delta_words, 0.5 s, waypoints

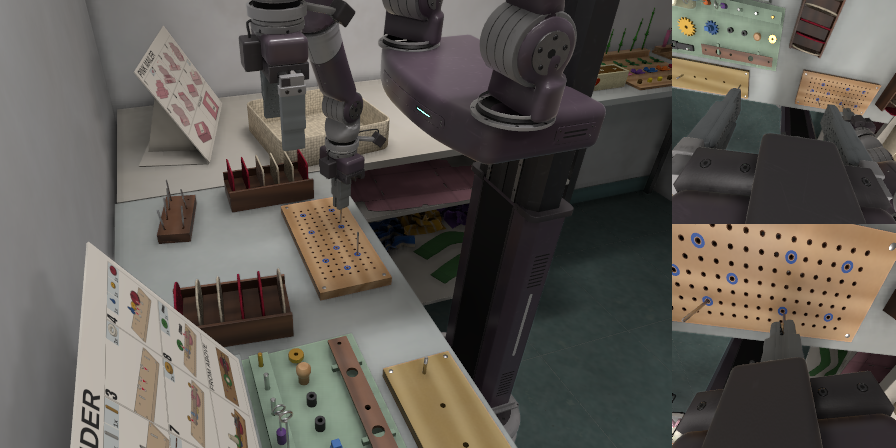R 15 630 978, 0 100 0, -61 -1 79, 3. L -68 298 652, 0 100 0, -32 0 95, 94. Base. Camera 718, 0 58 82, 100 -1 0

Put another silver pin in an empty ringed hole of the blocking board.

R down 4 near 1 tipaway 0 close 3 L right 0 B500500500
